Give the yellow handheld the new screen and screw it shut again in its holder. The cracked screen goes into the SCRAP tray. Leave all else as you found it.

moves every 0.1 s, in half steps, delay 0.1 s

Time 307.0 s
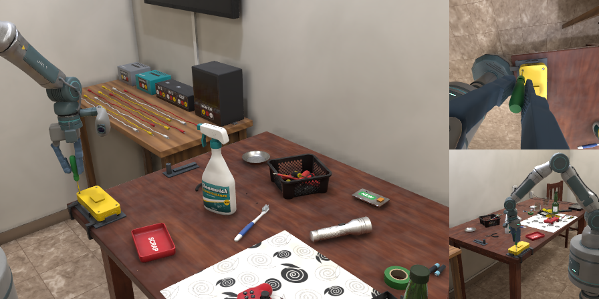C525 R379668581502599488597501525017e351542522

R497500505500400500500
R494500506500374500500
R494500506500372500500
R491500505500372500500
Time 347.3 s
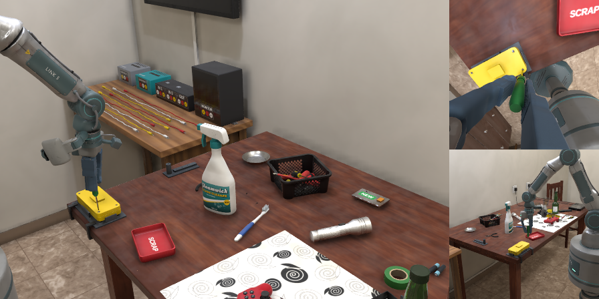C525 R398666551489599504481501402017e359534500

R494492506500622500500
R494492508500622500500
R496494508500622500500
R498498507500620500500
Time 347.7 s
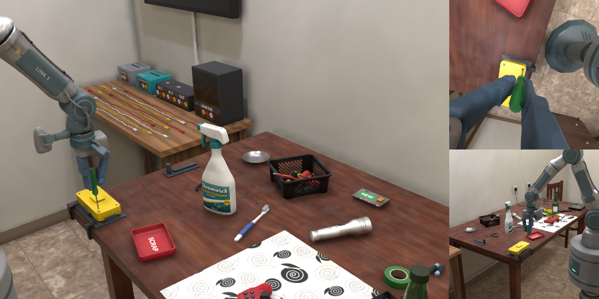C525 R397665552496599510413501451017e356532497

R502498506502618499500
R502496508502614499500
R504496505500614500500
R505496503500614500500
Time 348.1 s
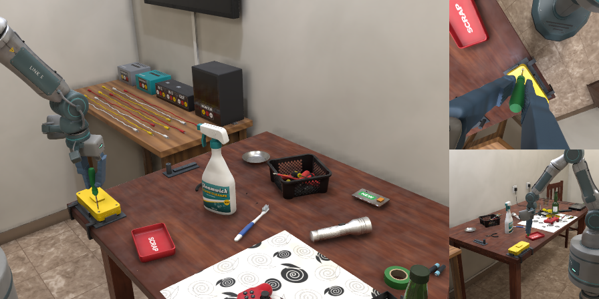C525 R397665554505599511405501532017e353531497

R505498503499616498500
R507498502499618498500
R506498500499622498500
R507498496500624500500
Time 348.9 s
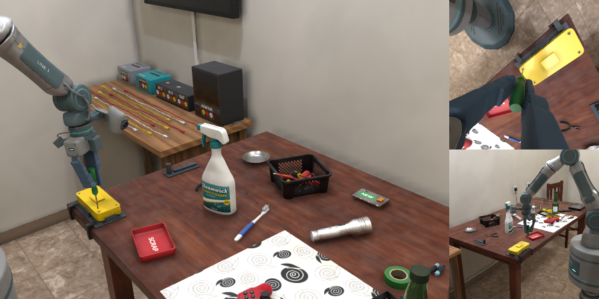C525 R401664554510599494543501590017e355534503

R501498489500624500500
R499496490500624500500
R497498490497606499500
R498496494498562501500
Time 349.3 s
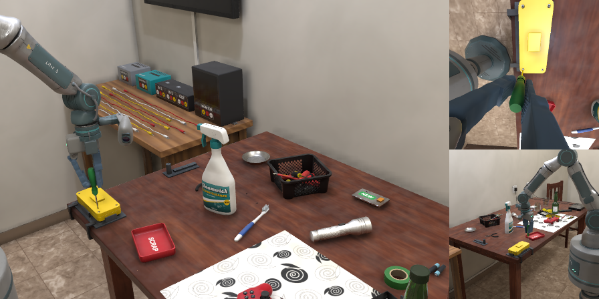C525 R401665553501599489597501526017e358535505

hold
R497498497500502500500
R497498497
hold
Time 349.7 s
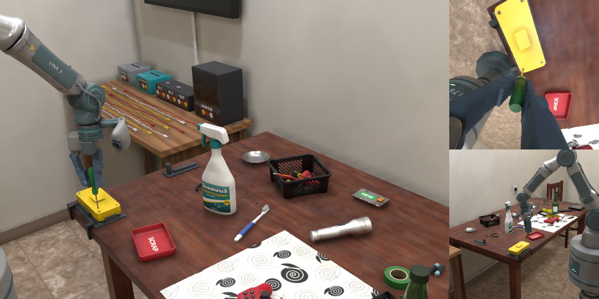C525 R401665552498599489600502498017e359536505

hold
hold
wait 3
R499504498502504499500
R499512498502508499500
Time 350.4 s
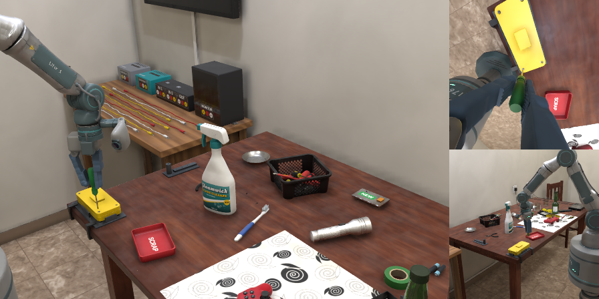C525 R401665552498599489600502498017e359536505

R499512498500506500500
R497508499
R497504499
R497504499
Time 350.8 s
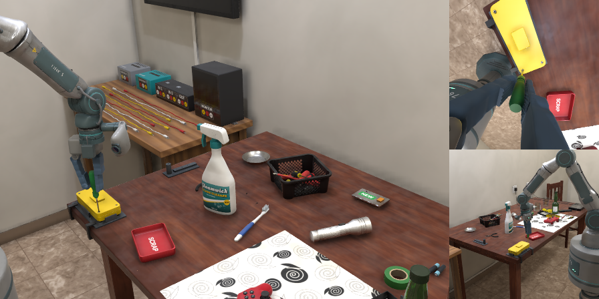C525 R401667552498599489600502495017e360537506

hold
hold
R499500503500454500500
R499500504502408499500
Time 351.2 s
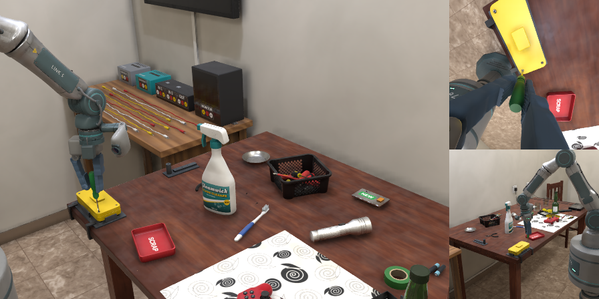C525 R401668552498599489600502497017e360537507

R498500507502382499500
R496500508502382499500
R494500506500382500500
R493500504500382500500
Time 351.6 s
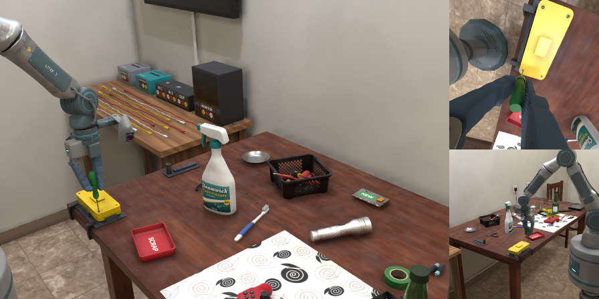C525 R401668554507599491572501569017e358536507

R492500502501382502500
R490500501501382502500
R490500501500382500500
R489500499500382500500
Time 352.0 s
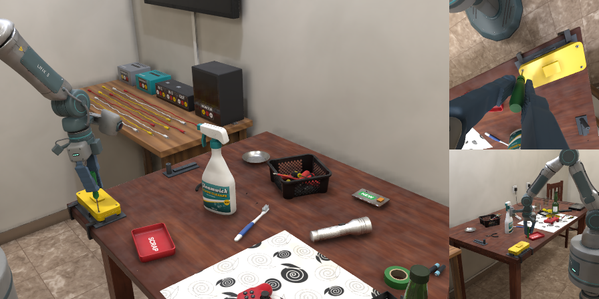C525 R400668555512599499498501600017e355534504

R491500497501382502500
R490500495501382502500
R491500492500384500500
R491500492499386498500
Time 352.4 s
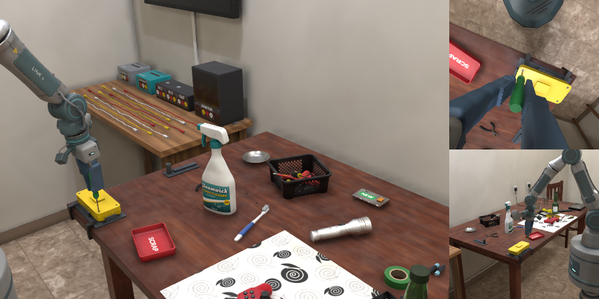C525 R398668555508599509425501566017e354532500

R493500492498388501500
R494500489498388501500
R496500489500386500500
R498500488500384500500
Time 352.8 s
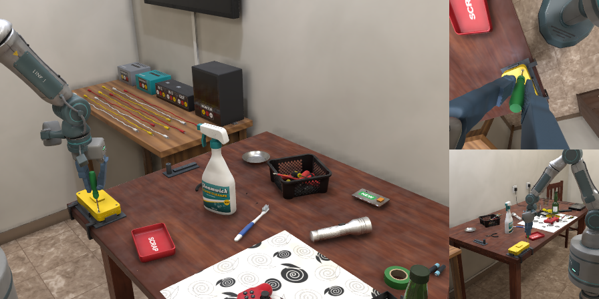C525 R397668554500599512400501493017e356532499

R501500489499382498500
R503500489499382498500
R503500491499382498500
R506500492499384498500
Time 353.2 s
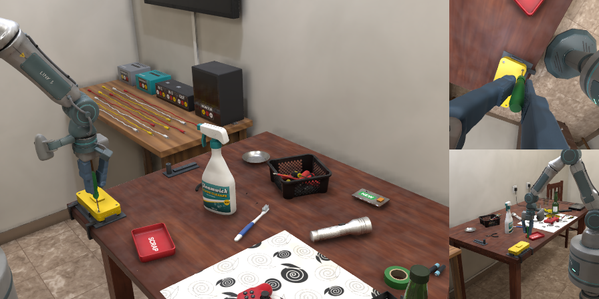C525 R397668552491599509438502422017e359533499

R506500494499384498500
R507500496499382498500
R508500498501382497500
R508500498501386497500
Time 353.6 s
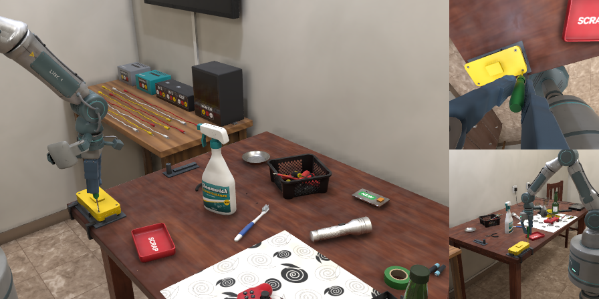C525 R399668551488599499515501401017e361535502

R504494499502428499500
R499486498499484498500
R495484497499548498500
R491488499501594497500
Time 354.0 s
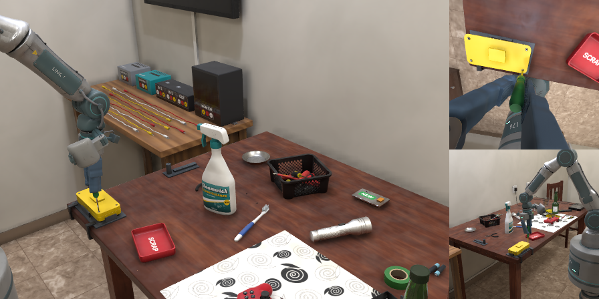C525 R400666551489599495549501413017e361536504

R489492499502618499500
R490494501501624502500
R490494503501624502500
R492494507501624502500
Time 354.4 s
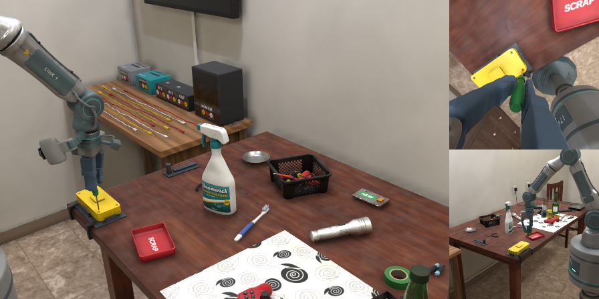C525 R398665551490599505470502405017e359534500

R492492507500624500500
R496492506500624500500
R498494507502622499500
R498496507502620499500
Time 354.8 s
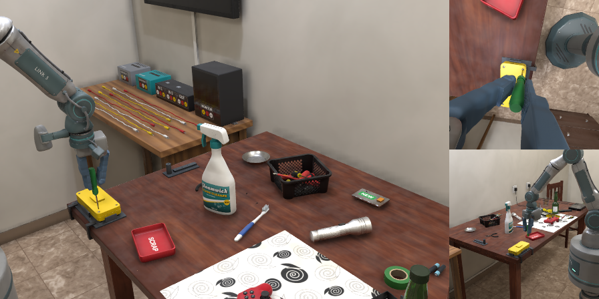C525 R397665553497599511408501462017e356532497

R500498506500616500500
R502496506500614500500
R504498507502614499500
R506496504502614499500
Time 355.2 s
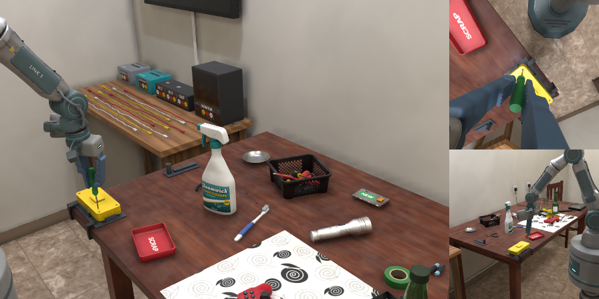C525 R398665554506599510409501541017e353531497

R505498503500614500500
R506498500500618500500
R506498500499622498500
R507496496499626498500
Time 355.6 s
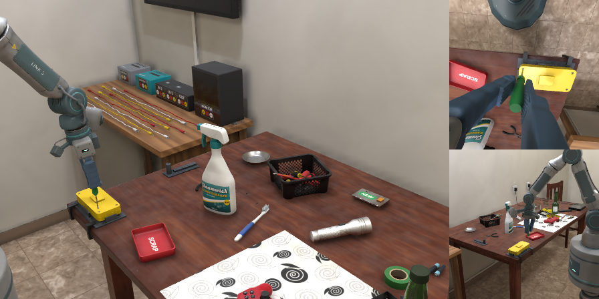C525 R399665555511599503467501595017e353532500

R507496496499626498500
R506498494500624500500
R506498492500624500500
R503498491499624498500
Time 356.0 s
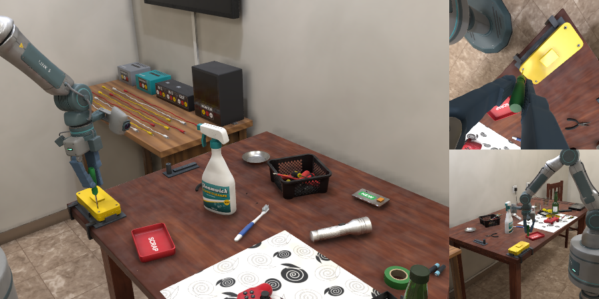C525 R401665554509599493552501586017e355534503

R501496489499624498500
R499498490500624500500
R499498490498606501500
R498498492498562501500
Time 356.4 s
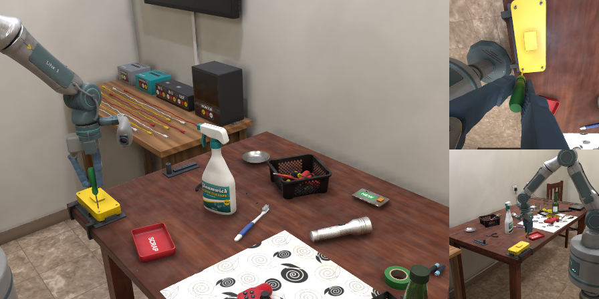C525 R401665552501599489599501516017e358535505

hold
R497496499500502500500
R497496499
hold
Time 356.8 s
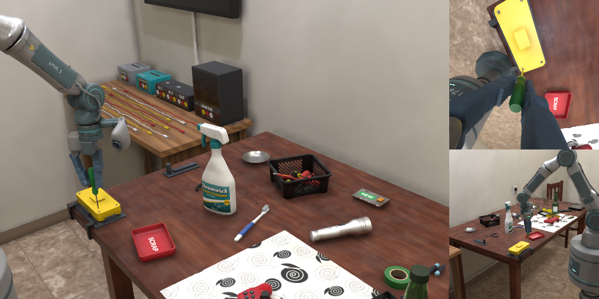C525 R401664552498599489600501498017e359536505

hold
R497498499500502500500
hold
hold
R499504498502502499500
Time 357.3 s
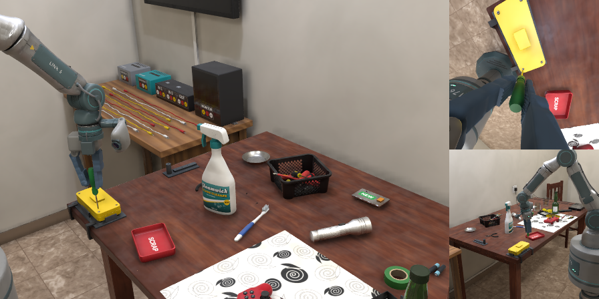C525 R401665552498599488600502498017e359536505

R499510498500504500500
R497512499500504500500
R497508499
R497504499
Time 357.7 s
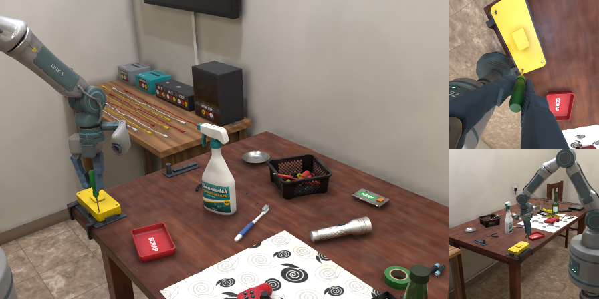C525 R401667552498599489600502495017e360536506

R499502498
R497502499
hold
hold
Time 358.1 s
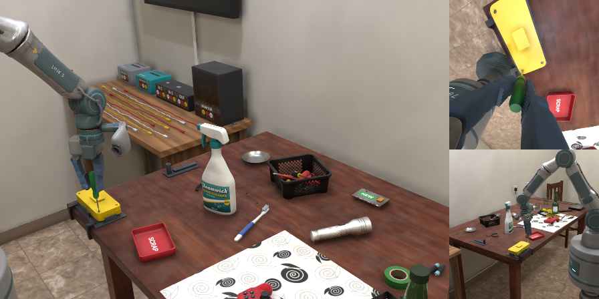C525 R401668552498599489600502495017e360537507

R499500503500450500500
R500500506500400500500
R496500508502374499500
R496500508502372499500
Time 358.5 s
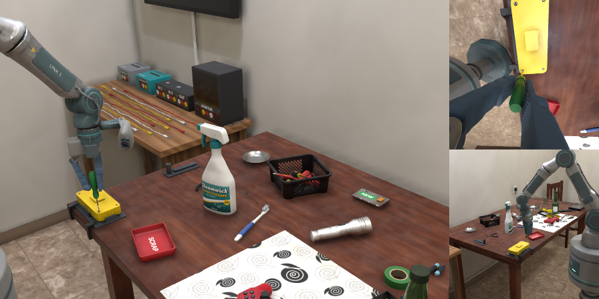C525 R402668553502599488596502527017e359537507

R494500506502372499500
R491500505500372500500
R490500503501372502500
R490500501501372502500
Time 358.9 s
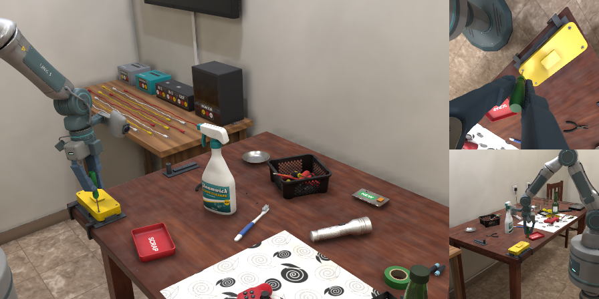C525 R400668555511599495529501596017e356535505

R489500499501374502500
R489500497500376500500
R491500497500382500500
R490500495500386500500
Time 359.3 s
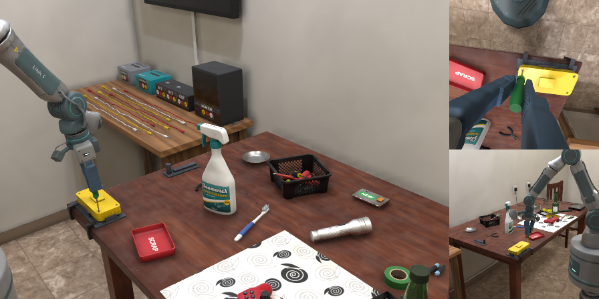C525 R399668555511599506445501583017e354533501

R491500492500388500500
R493500492500388500500
R495500491500388500500
R497500490498386501500
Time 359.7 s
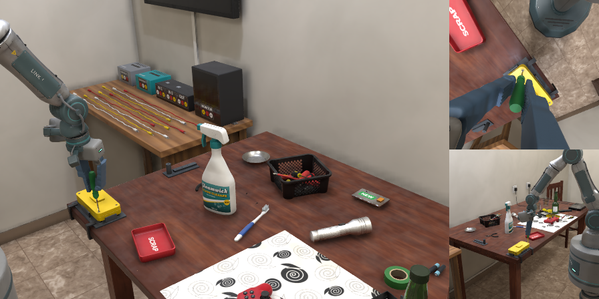C525 R397668554504599512402501520017e355532499

R499500490499384498500
R499500490499380498500
R501500489499376498500
R503500491499372498500
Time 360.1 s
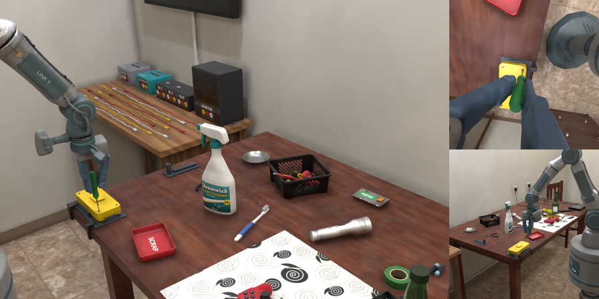C525 R397668552494599511419502441017e357533499

R505500490499372498500
R508500491499372498500
R509500495501372497500
R510500497502372499500
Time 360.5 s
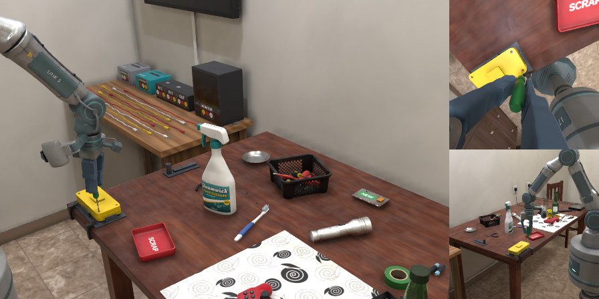C525 R398667551488599502496501400017e361535501

R508498499501386497500
R502492499501438497500
R497486499501502497500
R493484498502564499500
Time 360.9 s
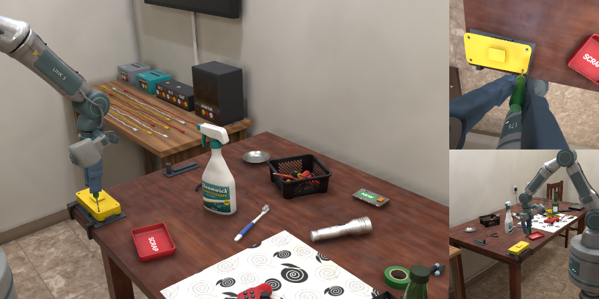C525 R400667551489599495553501415017e362536504

R491488499500604500500
R489492499501622502500
R490494503501624502500
R490494503501622502500
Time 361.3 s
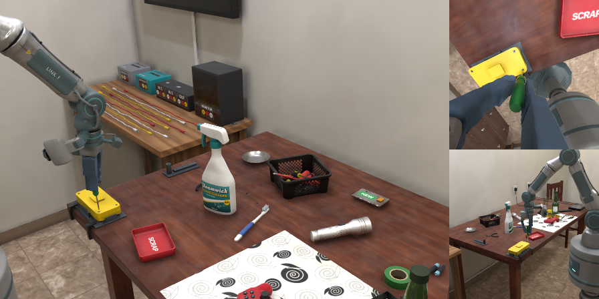C525 R398665551489599504485502401017e360534500

R491494505498622501500
R494492506500624500500
R496492508500624500500
R498494507502622499500
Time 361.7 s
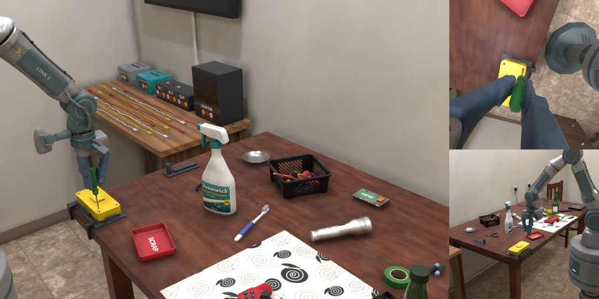C525 R397664552495599511415501448017e357532497

R499498509502618499500
R501498508502616499500
R502496506500614500500
R505496503500614500500
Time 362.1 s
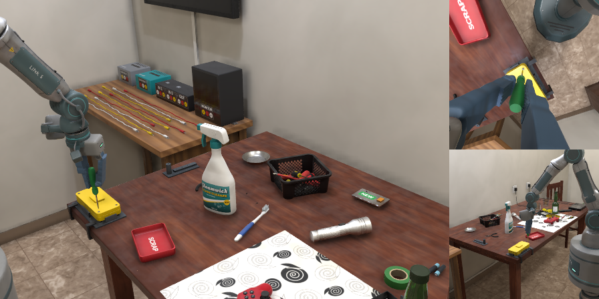C525 R397664554505599511404501528017e354531497

R505498503500614500500
R505498503502614499500
R507498502500616500500
R508496498499620498500
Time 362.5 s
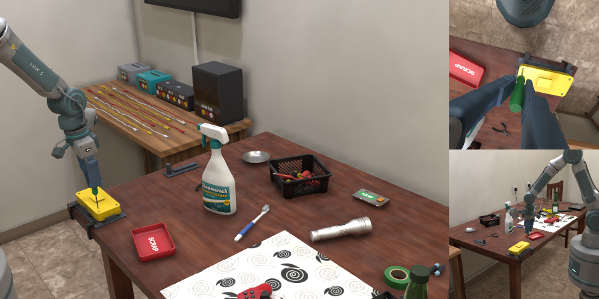C525 R399664555511599505453501588017e353531499

R507498496499622498500
R506498494499624498500
R506496494500624500500
R506496492500624500500
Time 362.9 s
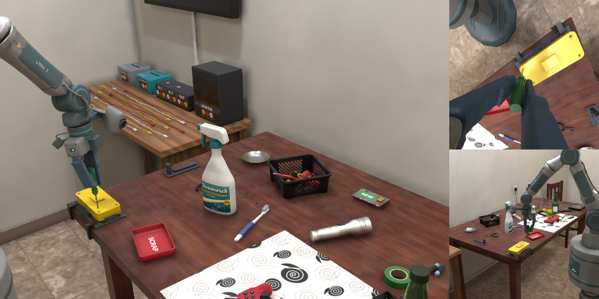C525 R401664555510599495536501593017e354533503

R503498491500624500500
R500498487499626498500
R498498488497626499500
R497498490498598501500
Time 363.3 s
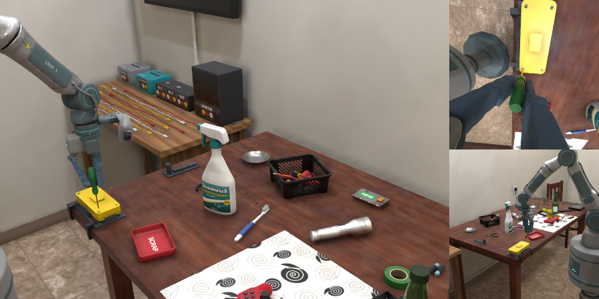C525 R402664553503599489595501532017e357535505

R497496497500550500500
R497496499500514500500
hold
hold
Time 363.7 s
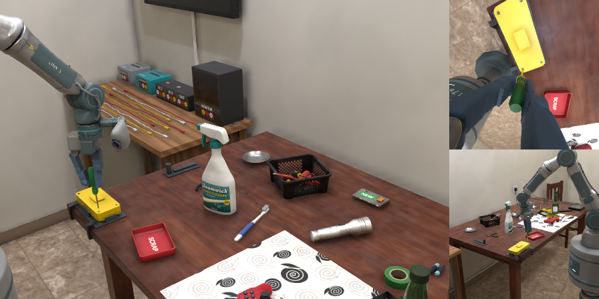C525 R401664552499599488600501499017e359536505

hold
R497498497500502500500
hold
hold
R499496498
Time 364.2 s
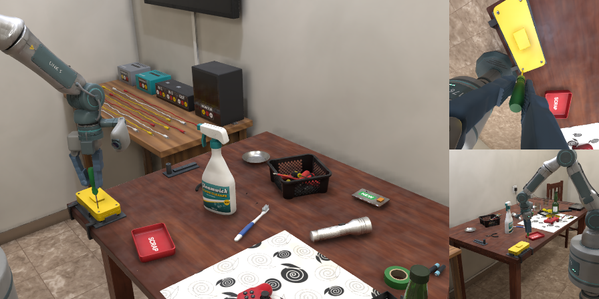C525 R401664552498599488600501498017e359536505

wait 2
R497504499502502499500
R497512499502506499500
R499514496
R499508498
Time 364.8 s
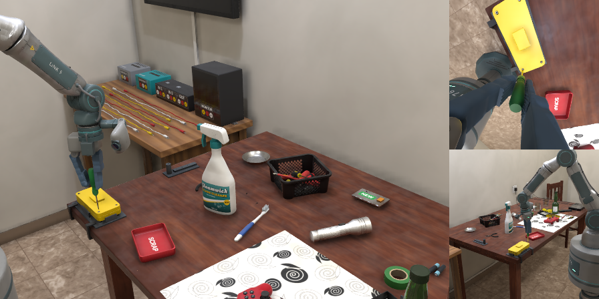C525 R401666552498599489600501496017e359536506

R497504499
R497504499
hold
hold
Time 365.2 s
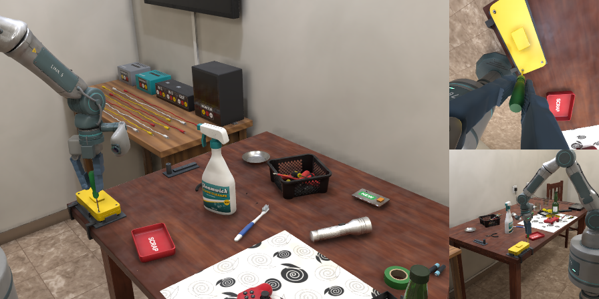C525 R401667552498599489600501495017e360537506

R499500503500454500500
R499500504500408500500
R498500507499384498500
R496500506502382499500
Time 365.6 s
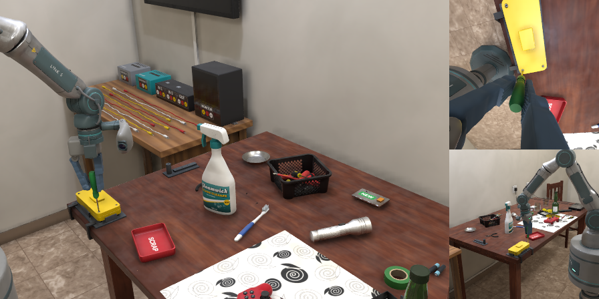C525 R402667553501599488597502525017e359537507

R496500506502382499500
R493500504500382500500
R493500504500382500500
R490500503500382500500
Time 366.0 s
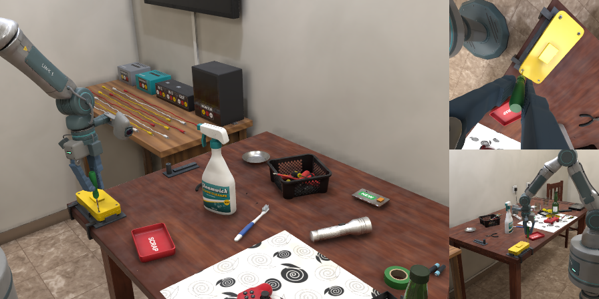C525 R401667554510599494548501588017e356535505

R489500499501382502500
R489500499500382500500
R491500497500384500500
R490500495500388500500
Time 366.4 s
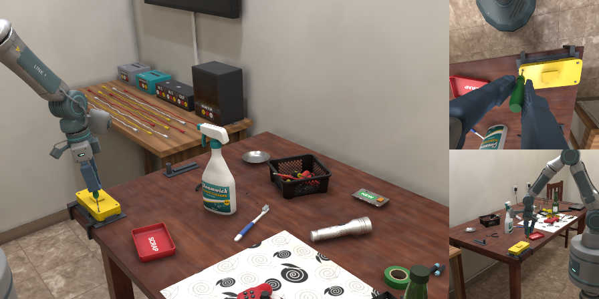C525 R399667555512599503468501595017e354533502

R491500492500388500500
R491500492498388501500
R493500492498388501500
R494500489498388501500
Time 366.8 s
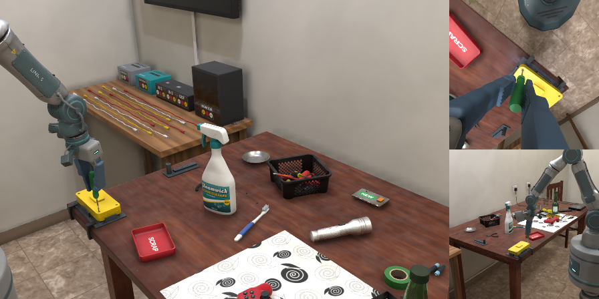C525 R398667555507599511410501544017e354532499

R496500489500388500500
R498500488499386498500
R499500490499384498500
R501500489499382498500
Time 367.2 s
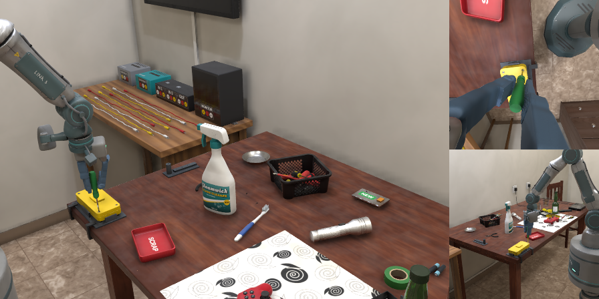C525 R397667553497599513406501467017e357532498

R503500491499382498500
R505500490499382498500
R506500492499382498500
R506500494499384498500
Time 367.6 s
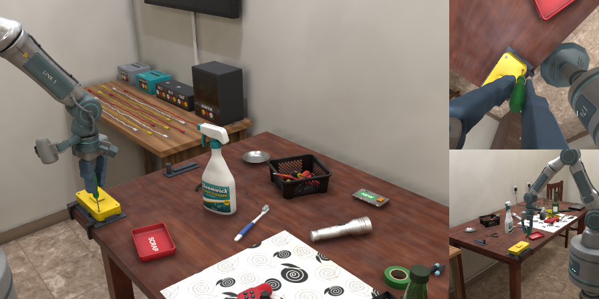C525 R398667551490599507461502408017e360534500

R503496497499424498500
R499492498500478500500
R497482497500508500500
R497470497500510500500
